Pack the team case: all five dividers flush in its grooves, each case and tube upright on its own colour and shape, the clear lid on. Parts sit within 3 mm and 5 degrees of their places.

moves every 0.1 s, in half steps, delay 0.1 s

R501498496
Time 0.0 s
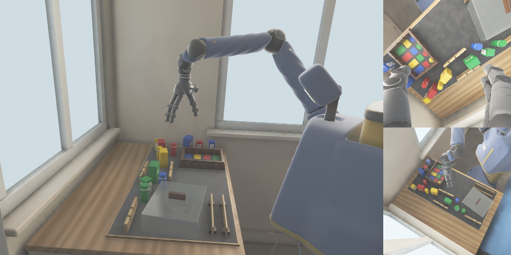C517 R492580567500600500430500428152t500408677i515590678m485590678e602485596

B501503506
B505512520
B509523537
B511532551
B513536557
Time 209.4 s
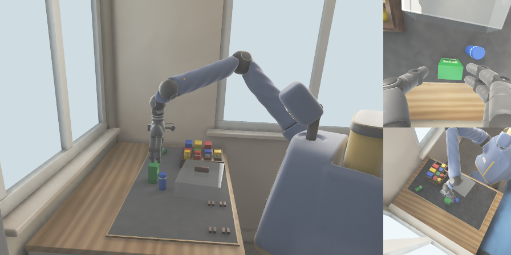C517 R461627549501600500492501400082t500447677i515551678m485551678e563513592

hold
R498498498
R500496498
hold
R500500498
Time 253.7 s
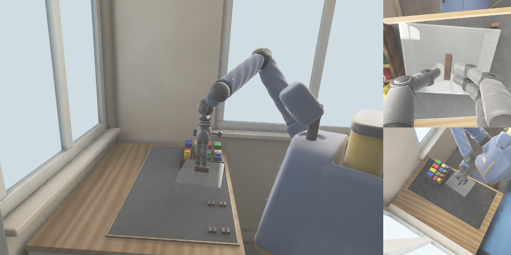C517 R518629541500600500482500402027t500474676i515524678m485525678e594508616

R501536496
R500532498
R500522498t500504500i500496500m500496500e487508502
R500510498i500495500m500495500e496500497
Rt500505500i500495500e498502500
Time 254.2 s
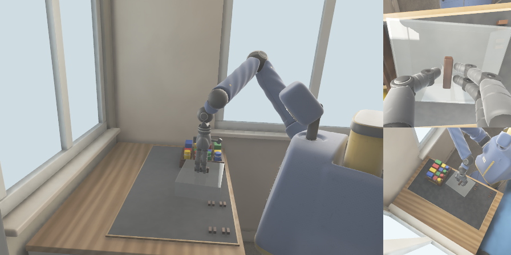C517 R518637541500600500482500402024t500476676i515523678m485523678e589512618

Rt500504500i500495500m500495500
Rt500504500i500495500m500495500
Rt500504500i500499500m500499500
Rt500501500m500501500
Rt500508497i500492497m500493498
Rt500517492i500484494m500485494
Rt500524488i500479491m500479491
Rm500481492
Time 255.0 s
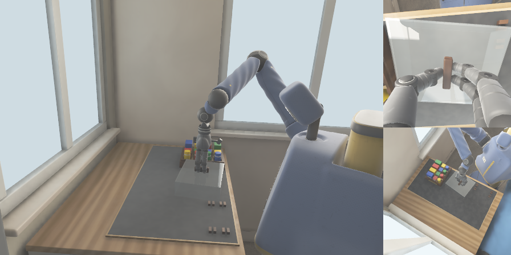C517 R518637541500600500482500402013t500482676i515517678m485517678e590511617

R501496496
R501484496
R500468498502502500500
R502442502502508500500
R503420509500518500500
R503404529498530500500e560474505
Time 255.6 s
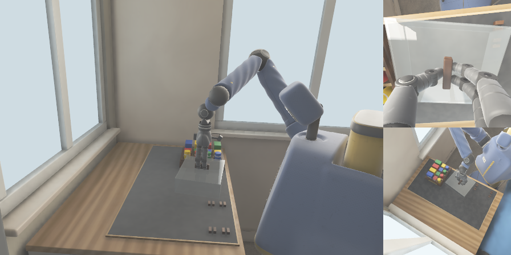C517 R518631541500600501479500402012t500483676i515517678m485517678e593509617

R503404549498540500500e569476510
R504416570500548500500e569486521
R505432586500554500500e564496528
R505448596500558500500e561504531
R504462600500560502500e560506529
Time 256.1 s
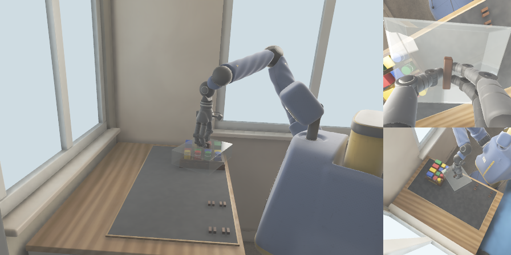C517 R519608557499600499443499418012t500483676i515517678m485517678e611504621

R506474605500560500500e563492511
R505478607502560500500e557494510
R507484607502560502500e547510523
R507492607502556502500e540514526
R506500605502550500500e537498507
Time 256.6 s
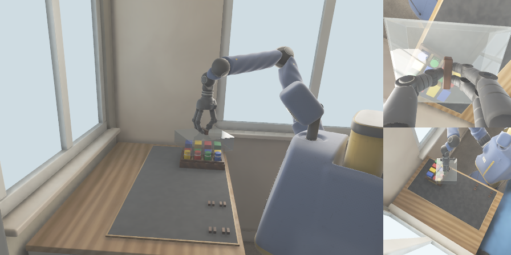C517 R520601587497600498407497462012t500483676i515517678m485517678e628505628

R503506594502544500500e530500503
R503524572504536501500e515516519
R503546549504526501500e502530533
R501566527502516500500e493536537
R501574508502510500500e488536534
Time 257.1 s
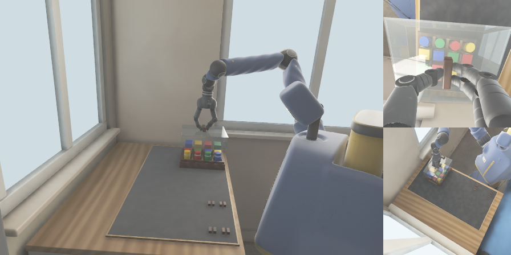C517 R521607610496600500400496500012t500483676i515517678m485517678e634509633

R500556498e489528525
R501532496e495518515
R501510496e500510510
Re501506506
hold
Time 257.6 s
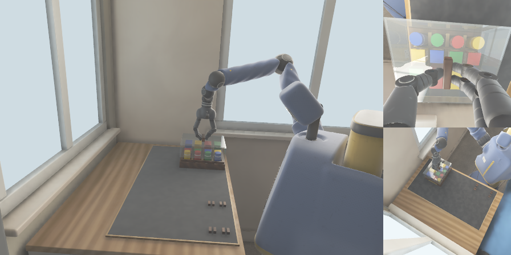C517 R521621612496600501400496504012t500483676i515517678m485517678e631515638

hold
R501500496
R501506494500500498500
R501508494
R501508496
